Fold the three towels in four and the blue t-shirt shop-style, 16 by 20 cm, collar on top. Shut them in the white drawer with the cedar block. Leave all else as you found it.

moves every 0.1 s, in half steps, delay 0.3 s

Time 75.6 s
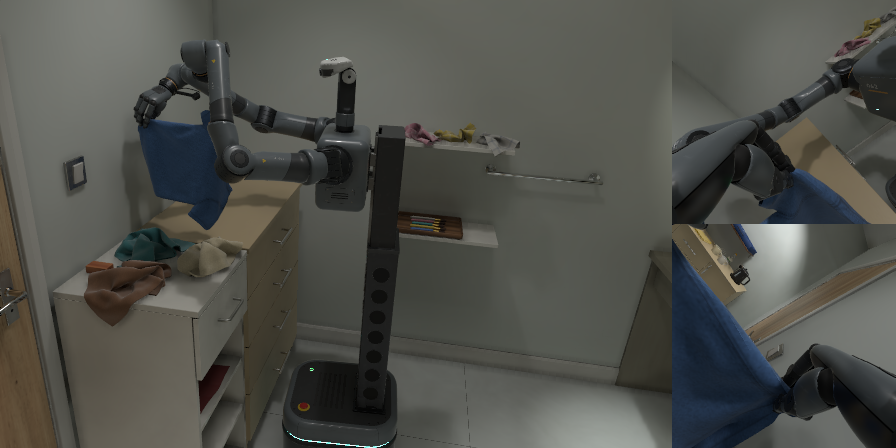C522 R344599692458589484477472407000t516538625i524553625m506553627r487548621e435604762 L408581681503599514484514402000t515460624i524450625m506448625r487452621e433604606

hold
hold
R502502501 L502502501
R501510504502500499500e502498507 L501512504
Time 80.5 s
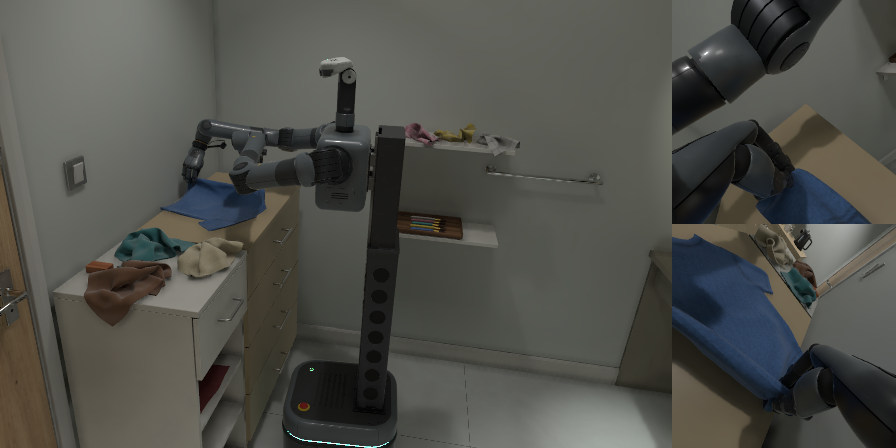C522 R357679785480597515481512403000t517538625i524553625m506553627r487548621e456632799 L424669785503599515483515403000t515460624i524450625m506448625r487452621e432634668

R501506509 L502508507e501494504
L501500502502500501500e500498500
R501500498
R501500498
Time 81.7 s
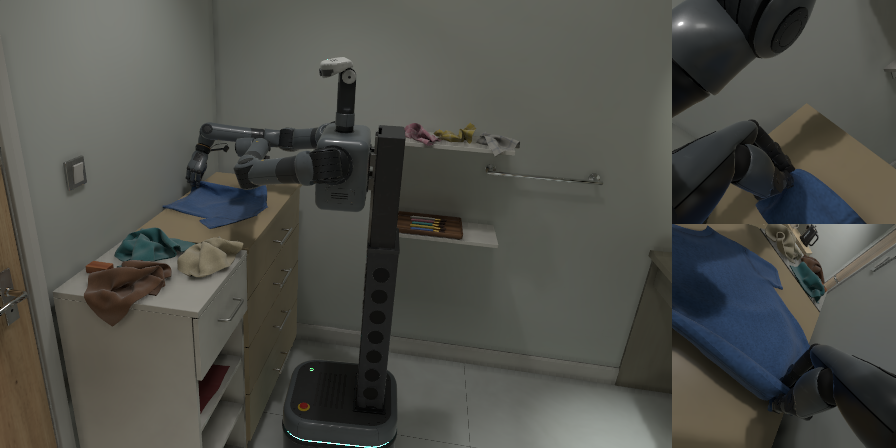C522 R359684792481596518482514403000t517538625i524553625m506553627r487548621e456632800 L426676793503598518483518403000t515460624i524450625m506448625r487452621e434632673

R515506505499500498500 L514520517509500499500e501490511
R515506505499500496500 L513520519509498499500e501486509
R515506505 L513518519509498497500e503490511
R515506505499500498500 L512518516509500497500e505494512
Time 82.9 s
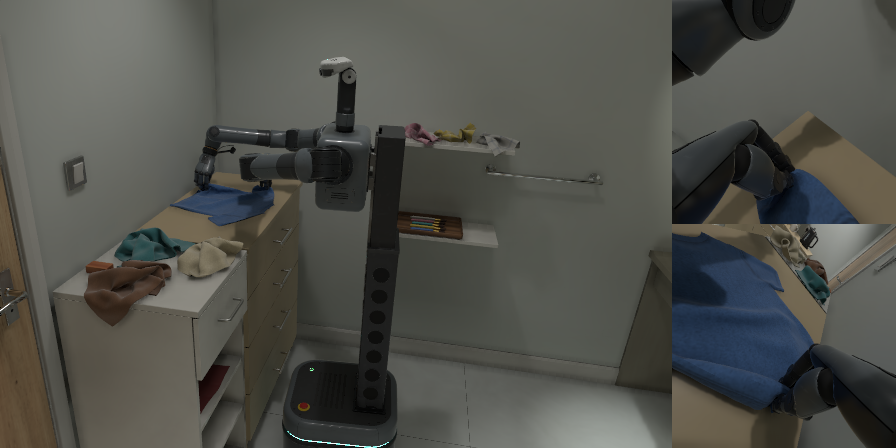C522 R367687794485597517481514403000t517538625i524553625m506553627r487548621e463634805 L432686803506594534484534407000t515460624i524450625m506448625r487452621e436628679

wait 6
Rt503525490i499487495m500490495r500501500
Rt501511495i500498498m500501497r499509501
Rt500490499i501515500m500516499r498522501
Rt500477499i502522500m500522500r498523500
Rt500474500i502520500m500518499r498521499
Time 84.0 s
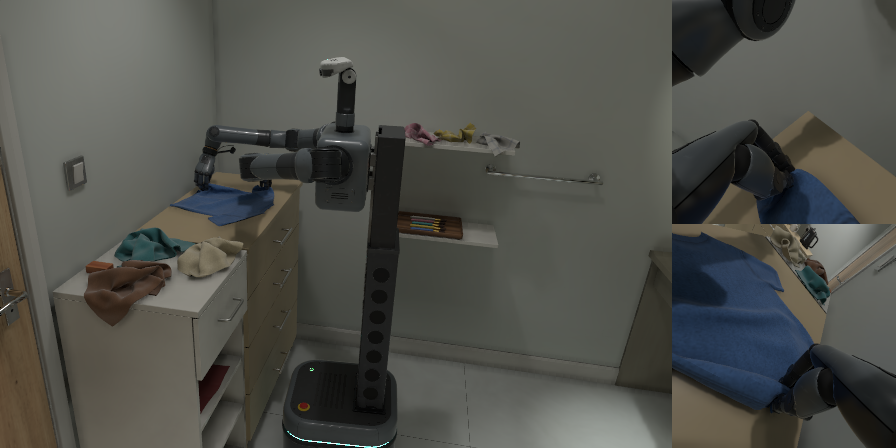C522 R367687794486597517481514403000t517538625i524554625m506553627r487549621e463634805 L432686803506594534484535407000t515460624i524450625m506448625r487452621e436628679

Rt500484499i501514499m500513498
hold
Rt500499500i500503500m500503500
Rr500501500
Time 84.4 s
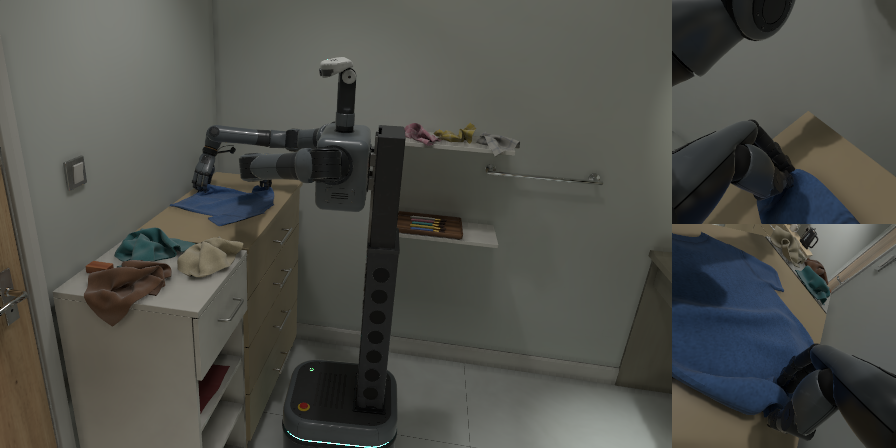C522 R367687794486597517481514403036t517520624i526572625m506573626r485572622e463634805 L432686803506594534484535407000t515460624i524450625m506448625r487452621e436628679

hold
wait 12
R501488502498502499500
R501474502496502501500
R501458504493502502500
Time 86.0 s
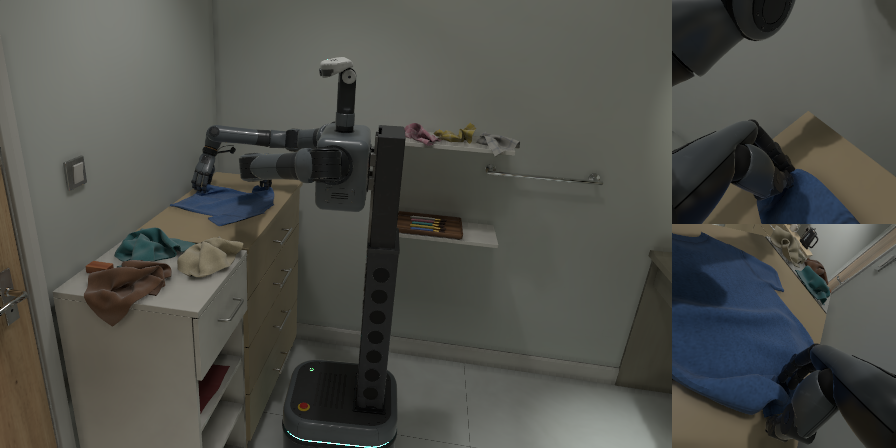C522 R367687794486597517481514403047t516515624i526578625m506578625r485578621e463634805 L432686803506594534484535407000t515460624i524450625m506448625r487452621e436628679

R503450505491504501500
R502442507491506501500
R501440509492506500500
R499438510492508500500
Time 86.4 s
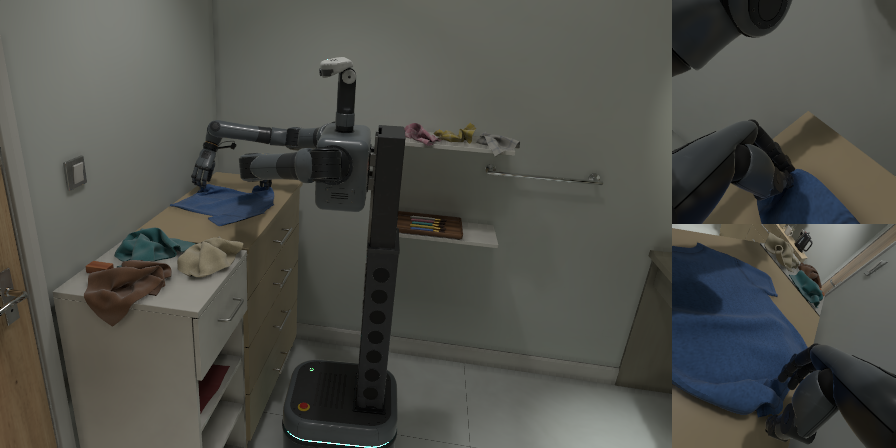C522 R367681795485598514480510403047t516515624i526579625m506578625r485578621e463632806 L432686803506594534484535407000t515460624i524450625m506448625r487452621e436628679

R497440510492508500500
R497444510492508498500
R498452508494508498500
R498464506496506499500
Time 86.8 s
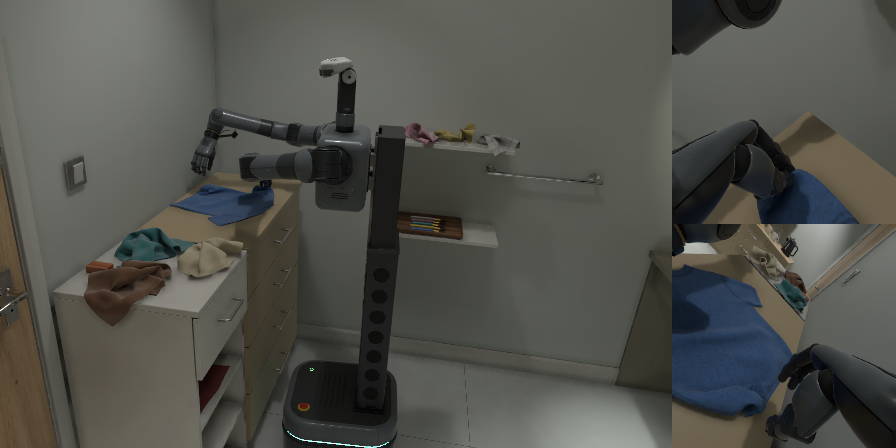C522 R367668797485599508474504403047t516515624i526579625m506578625r485578621e464628807 L432686803506594534484535407000t515460624i524450625m506448625r487452621e436628679

R499474504496502499500
R499486502
hold
hold
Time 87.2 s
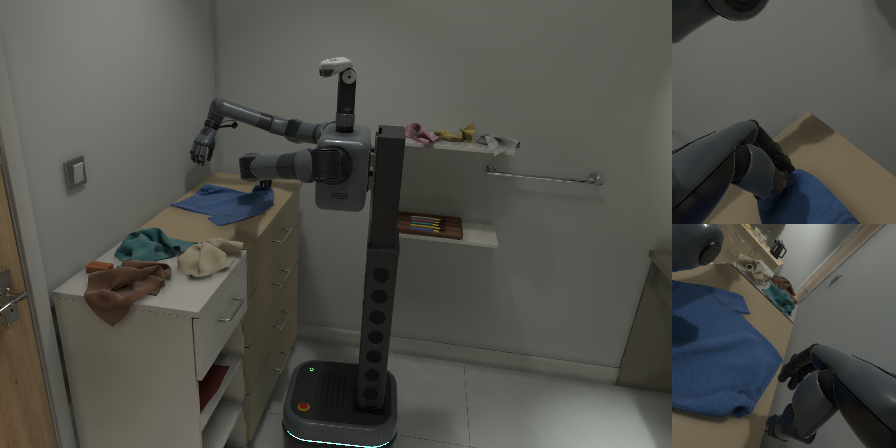C522 R366658798487599505470501405047t516515624i526579625m506578625r485578621e463625807 L432686803506594534484535407000t515460624i524450625m506448625r487452621e436628679

hold
Lt506465481i498519490m500510494r500498501
L500500500t504485493i500501498m500498498r499488501
Lt502511499i502484500m500487499r498476502
Lt501520501i502479500m500483500r498481500
Lt501524501i502479499m500482500r499485499
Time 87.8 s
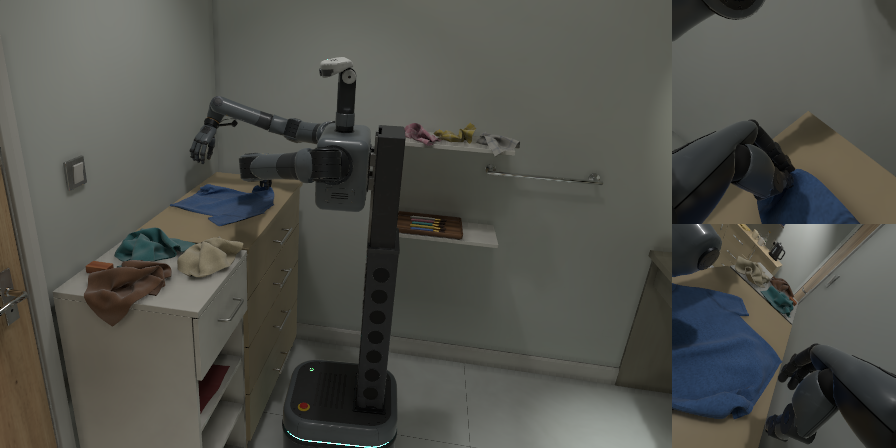C522 R366657798487599504470500405047t516515624i526579625m506578625r485578621e462624807 L432686803506594534484535407000t515460624i524450625m506448625r487452621e436628679

Lt500514501i501489500m500489501
Lt500504500m500496500r500497499
hold
Li500501500
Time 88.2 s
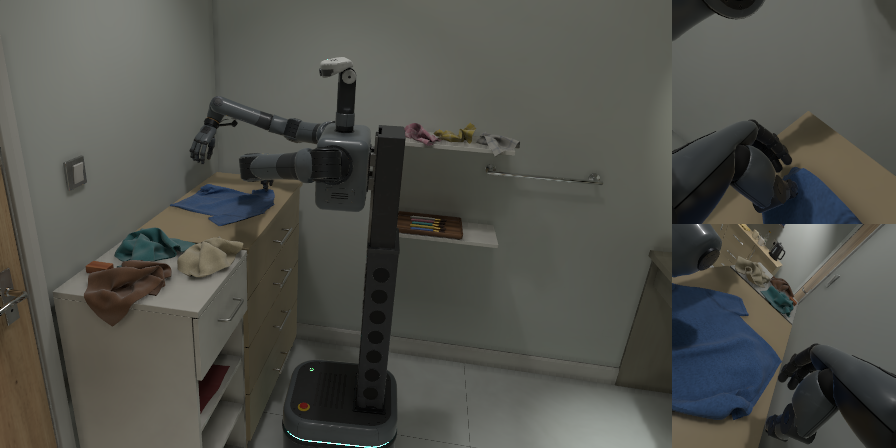C522 R366657798487599504470500405047t516515624i526579625m506578625r485578621e462624807 L432686803506594534484535407029t517476624i526430625m506431624r485430622e436628679

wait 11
R498500493t500506500i500495500m500495500r500495500 L499480496496500501500e494474498
R495500488500502500500 L497458489493500502500e487454496
R493498481i500495500m500495500r500495500 L496440480491500501500e482446484
R491500476t500505500i499494500m500495500r501494500 L492434470489500503500
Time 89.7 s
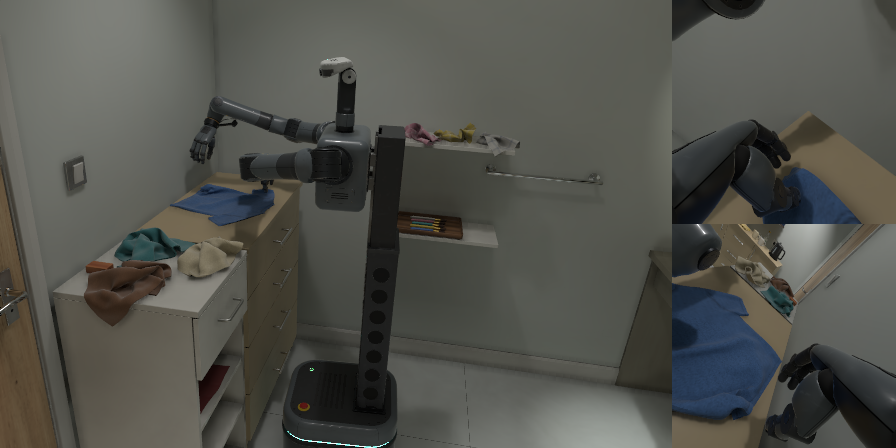C522 R366657798487599504470500405047t516515624i526579625m506578625r485578621e462624807 L432686803506594534484535407037t517480624i526427625m506426624r485427621e436628679

R487500469501500502500t500505500m500496500 L489452461489502503500
R486500464t501505499i500497499m500499500 L486476452489504501500
R485504460499498502500t500502500i500499500m500499500 L481490440491504501500
R484506457m500499500 L476494430491504501500e476482442
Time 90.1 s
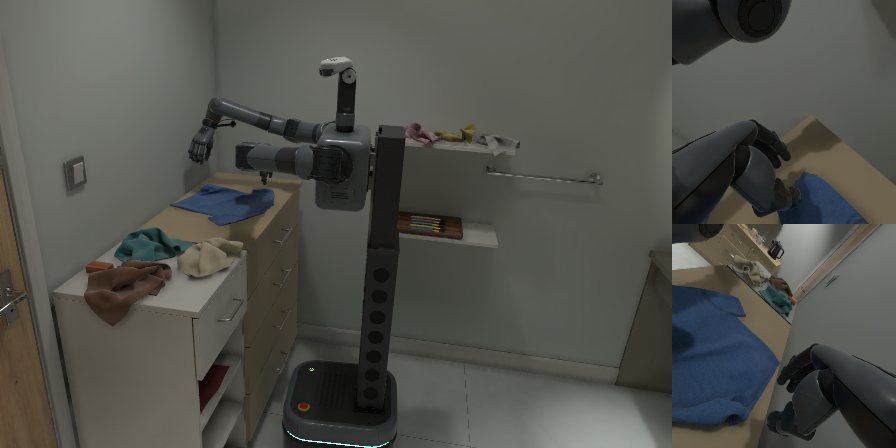C522 R365657795487599504469500405035t516521624i526572625m506572625r485572621e461624806 L431675799504596528484528405037t517480624i526427625m506426624r485427621e432617676

R484508455498498501500e490502491 L470494420491504501500e478484435
R485510454 L468494413491506501500e479490431
R484510451499500502500 L468496406492506500500e483492426
R484516451499500502500 L469498403492504500500
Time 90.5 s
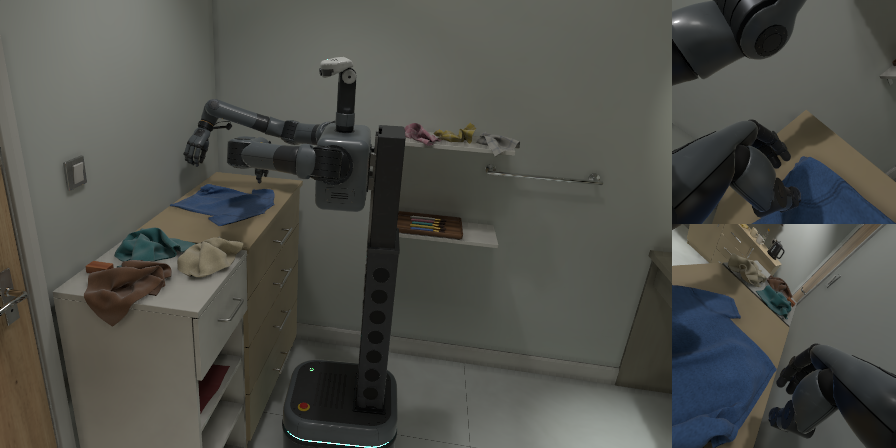C522 R362658788486599504470500405028t517525624i526569625m506570625r485569621e459626804 L428671788503598522481522404037t517480624i526427625m506426624r485427621e428613666

R484518451499498504500 L465496401491504501500
R483518453 L464496401491506501500
R484520455 L467498404492506500500e501498427
R486520458499498502500 L468498408492504500500e507490431
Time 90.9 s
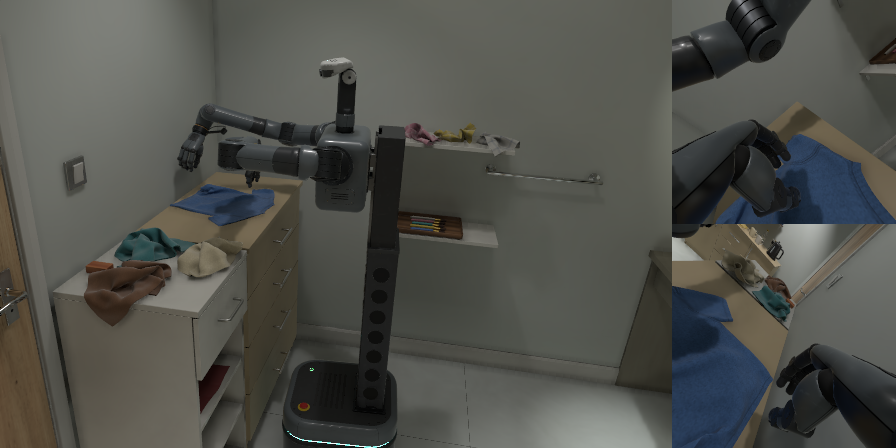C522 R358661776485599503470499404028t517524624i526569625m506569624r485569621e456627801 L420670766503599515478516404037t517480624i526427625m506426624r485427621e424610649

R486524462 L468500413491504501500
R488528465 L471500418491506501500
R486528471499500502500 L473504425491506501500
R487536473 L477516432494504500500
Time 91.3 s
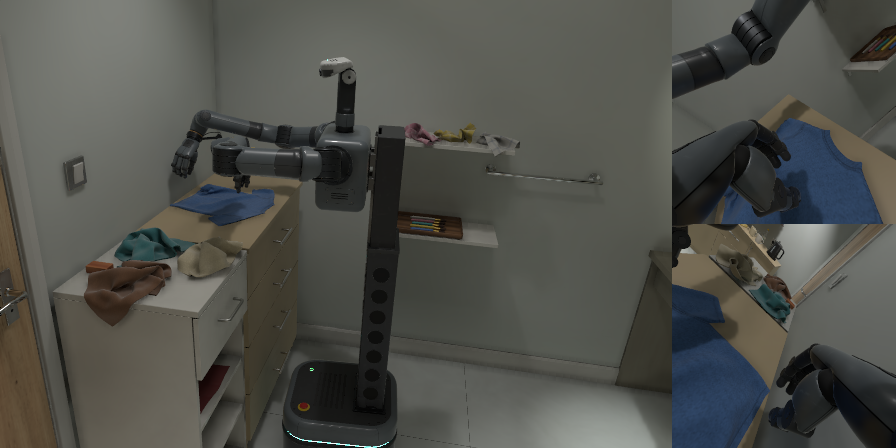C522 R354665766483599503472498404028t517524624i526569625m506569624r485569621e453630797 L412669744502599510474510404037t517480624i526427625m506426624r485427621e424609632

R488548478 L479538439494504500500e508512469
R489560480499500502500 L479558445494504500500e506516475
R490562484 L483570453496502501500e508524481
R491560489 L487570460496502501500e507528483
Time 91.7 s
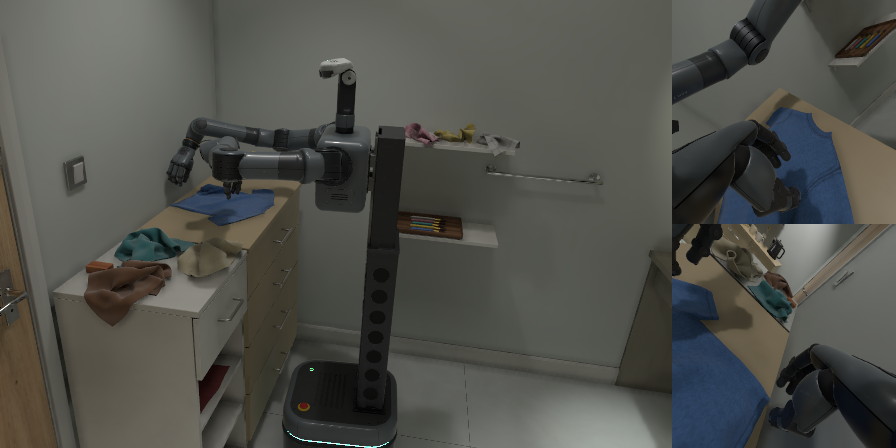C522 R351672759483598502472497404028t517524624i526569625m506569624r485569621e450633793 L407671727501600505471505404037t517480624i526427625m506426624r485427621e426610621

R492546491 L490552470e503520490
R496530493 L495536482498502501500
R501516498 L499518491
R500500500
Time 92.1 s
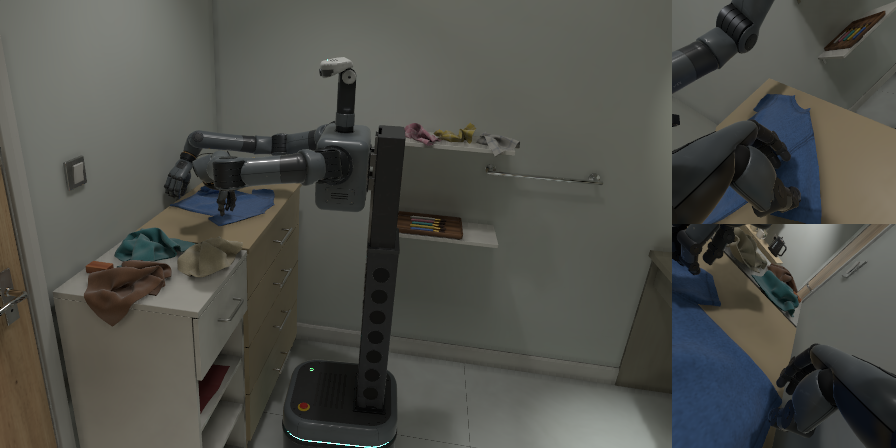C522 R349685755482598502472497404028t517524624i526569625m506569624r485569621e449636788 L403685717501600501469501405037t517480624i526427625m506426624r485427621e428615616

hold
L500500500
R500500500
R501502502 L500502500
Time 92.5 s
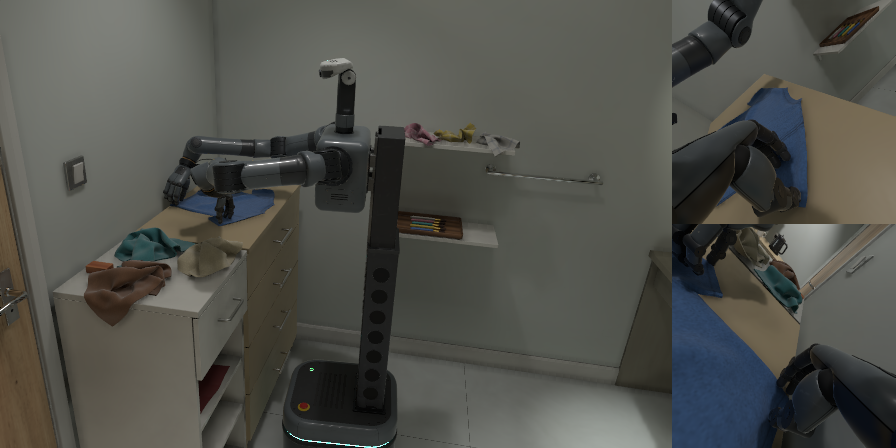C522 R348689754482598502472497404028t517524624i526569625m506569624r485569621e448639787 L402690714500600500468500405037t517480624i526427625m506426624r485427621e428617615

R503504503498498499500 L500504500
R503506505 L500504500
R501506504 L500504500
R502502501
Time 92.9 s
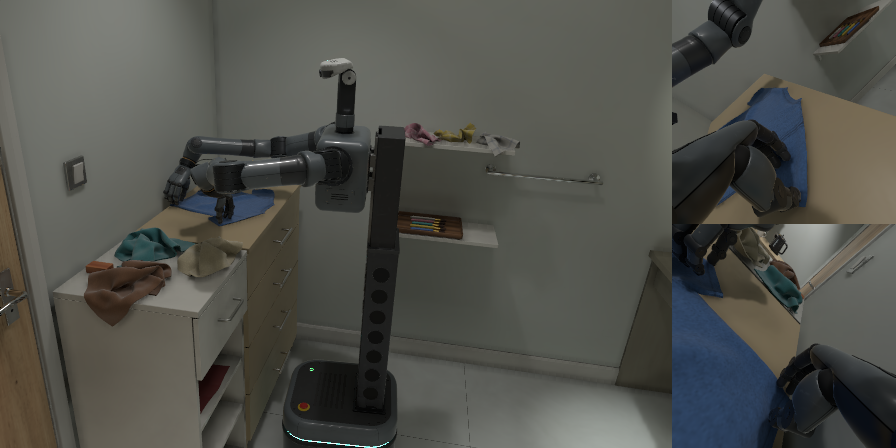C522 R348689755482598502472497404028t517524624i526569625m506569624r485569621e449639787 L402690714500600500468500405037t517480624i526427625m506426624r485427621e428617616

hold
hold
hold
R500500500
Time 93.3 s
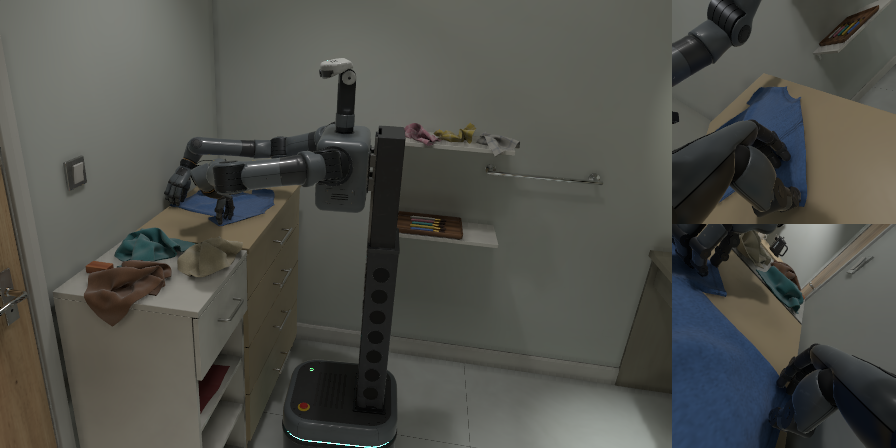C522 R349691755482598501473496404028t517524624i526569625m506569624r485569621e449639787 L402691714500600500468500405037t517480624i526427625m506426624r485427621e428618616

R500502500 L500502500
R498504499 L500504500
R498506499 L501506498
R500506500 L501508498
R499508502 L500508500
R499508502 L500510500
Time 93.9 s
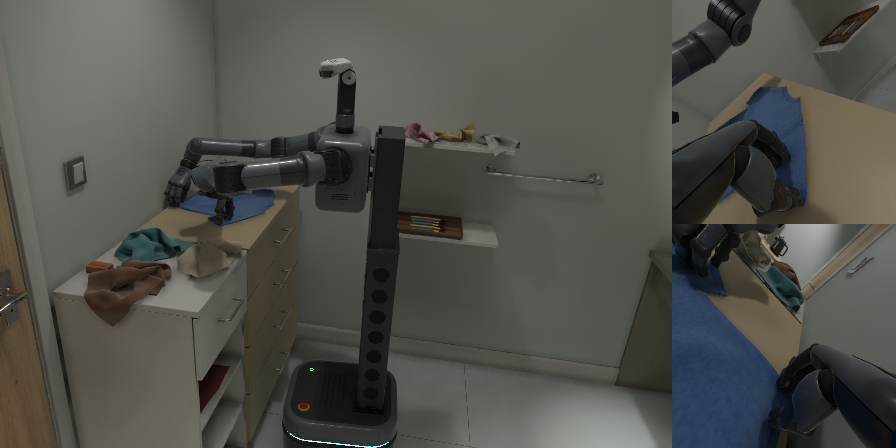C522 R349691755482598501473496404028t517524624i526569625m506569624r485569621e449639787 L402691714500600500468500405037t517480624i526427625m506426624r485427621e428618616

R498510501
Rt501500500 Lm500500501
L500508500
hold
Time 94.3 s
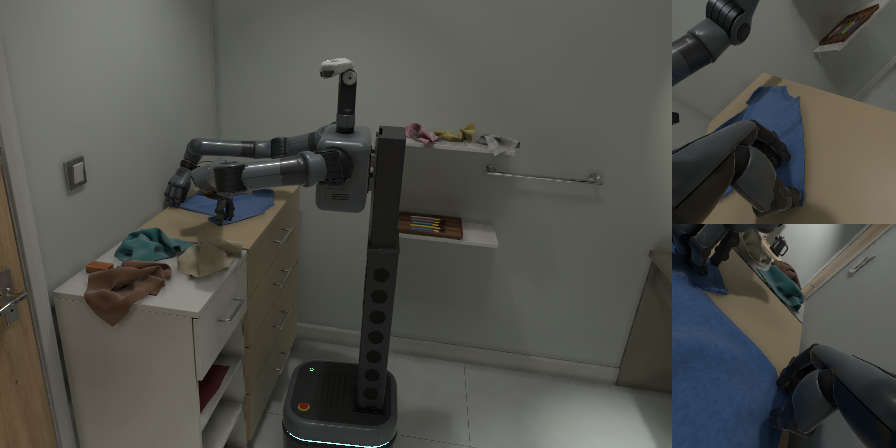C522 R349692755482598501473496404028t516525624i526569625m506569624r485569621e448640786 L402692714500600500468500405037t517480624i526427624m506427624r485427621e428618616

hold
Lt501499500
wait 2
Rt501505500i499494500m500495500r501494500 Lt501494500i500504500m500505500r500505500
Rt500505500
Rt500505500i499494500m500495500r501494500 Lt500495500i500504500m500505500
Rt500505500i499494500m500495500r501494500 L499510498t500495500i500504500m500505500r500505500
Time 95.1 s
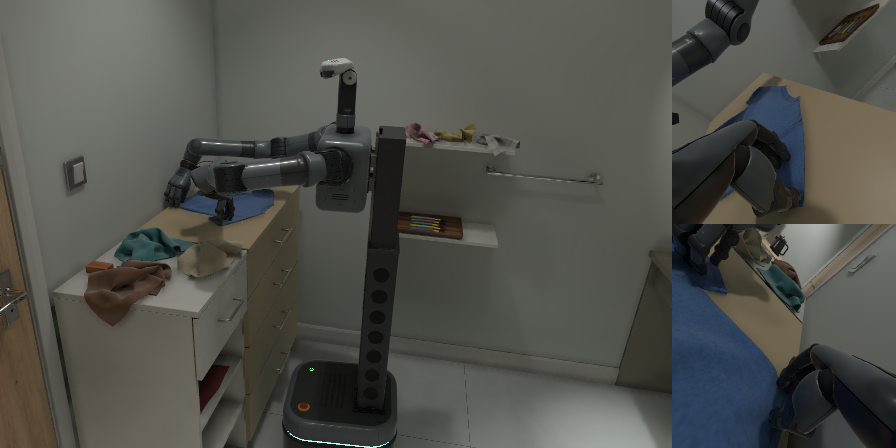C522 R349692755482598501473496404028t517525624i526569625m506569624r485569621e448640786 L402692714500600500468500405037t516480624i526427624m506427625r485427621e428618616

R498512499t501505500i499494500m500495500r501494500 Lt500495500i500504500m500505500
Rt501505500i499493500m500495500r501494499 L498508499t500495500i500504500m500505500r500505500
R499510502t501505500i499493499m500495500r501494499 Lt500495500i500504500m500505500r500505500
Rt501505500i499492499m500495500r501494500 Lt500495500i500504500m500505500r500505500
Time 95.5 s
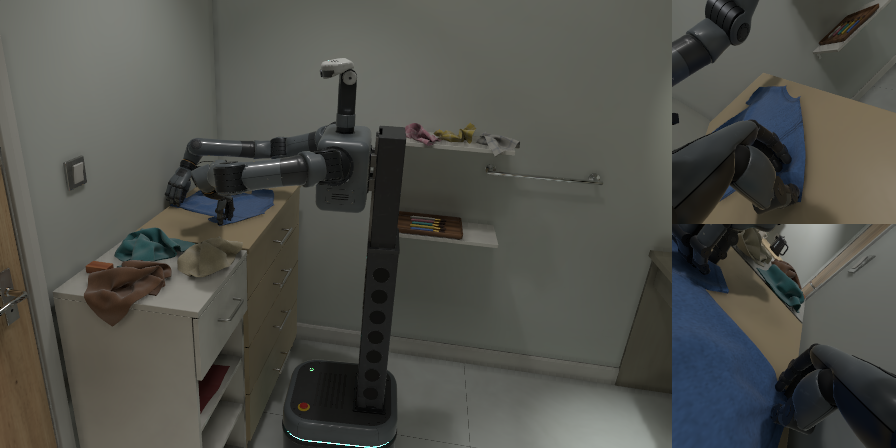C522 R349692755482598501473496404015t516530624i525561625m506562625r486561621e448640786 L402692714500600500468500405026t517475624i525432624m506434625r486434621e428618616

R499512504t501505500i499493499m500495500 Lt500494500i500504500m500505500r500505500
Rt500506500i499494500m500495500r500495500 Lt500494500i500504500m500505500r500505500
Rt500506500i500494499m500495500r500495500 Lt501494500i500504500m500506500r500505500
Rt501507500m500494500 L498510499t501494500i500504500m500506500r500505500
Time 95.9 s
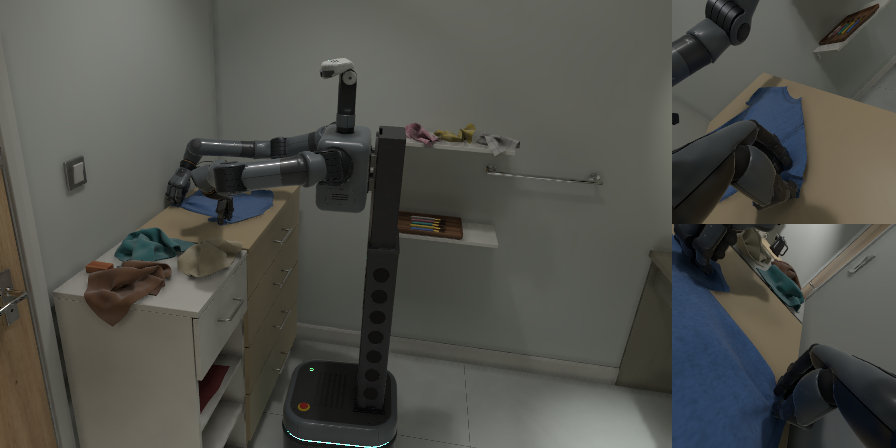C522 R349692755482598501473496404005t516534624i524555625m506557625r487554621e448640786 L402692714500600500468500405017t516471624i525437624m506439625r486439621e428618616

Rt501504499i500497499m500496499 Lt501493499i500504500m500506499r500505500
Rt502513496i499493497m500496498 Lt501493499i500505500m500506499r500505500
R499512504t503521492i499488495m500494496 Lt500493499i500505500m500506499r500505500
Rt504526490i499486494m500492496 L498508499t500499500i499505500r500505500
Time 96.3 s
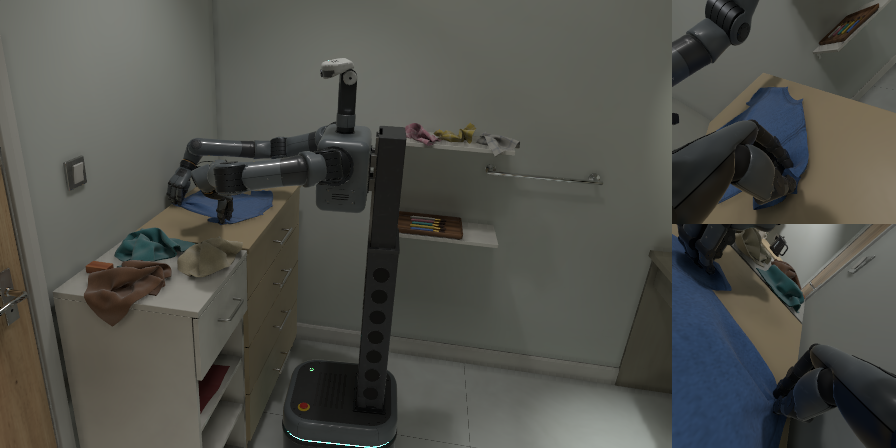C522 R349692755482598501473496404000t516537625i524551625m506552626r487548621e448640786 L402692714500600500468500405005t516465624i524442625m506446625r487446621e428618616

Li499506499m500501499
Li499507499
L497510497t501492498i500504499m500503499
Lt502484495i499507497m500506498
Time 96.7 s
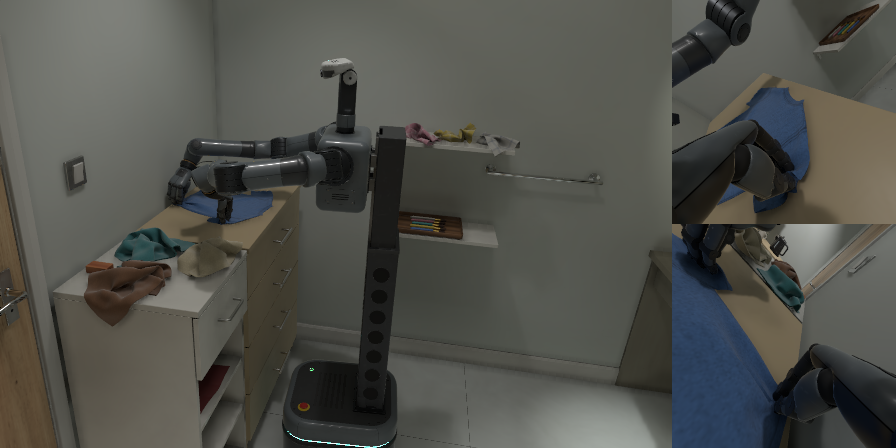C522 R349692755482598501473496404000t514537624i523547623m506551625r487548621e448640786 L403692714500600500468500405000t516464625i524446625m506449626r487451621e428618616

Lt503478492i499510495m500508497
R498512501 Lt503476491i499512495m500508496
Li499512495
hold
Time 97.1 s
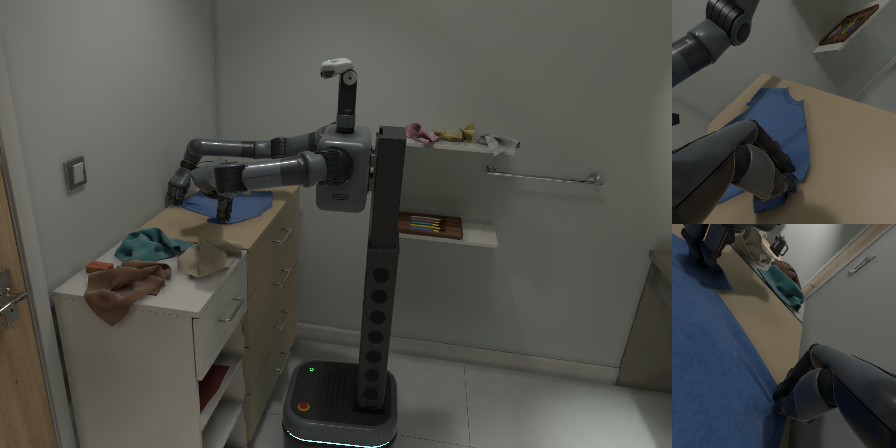C522 R349692755482598501473496404000t514537624i523546623m506551625r487548621e448640786 L403692714500600500468500405000t516463624i524448625m506448625r487452621e428618616

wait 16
R499506502 L498502499
R499500502 L499494502500498500500
R499492502 L500480506
R501484502500498500500 L502468507
R504478501 L504462507500498500500
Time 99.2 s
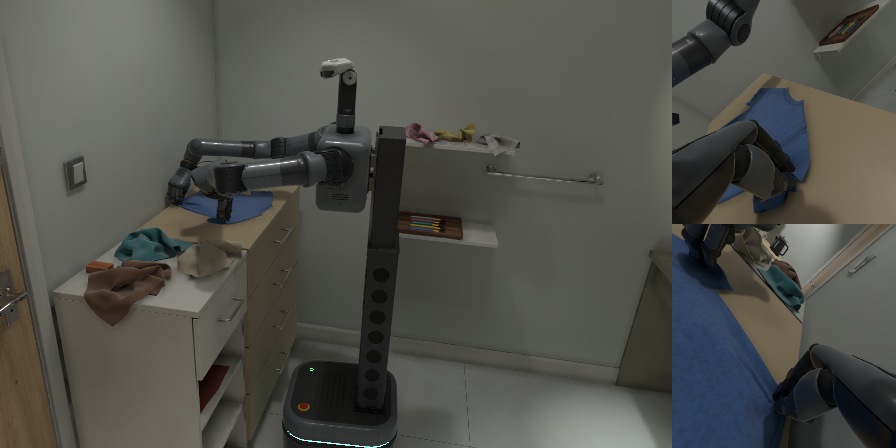C522 R349692755482598501473496404000t514537624i523546623m506551625r487548621e448640786 L403691714500600500468500405000t516462624i524447625m506448625r487453621e428618616

R504474501 L505458510e498474501
R502474501 L505458510500498500500
R502476501 L503460509
R502476501502498501500 L501458509498498499500
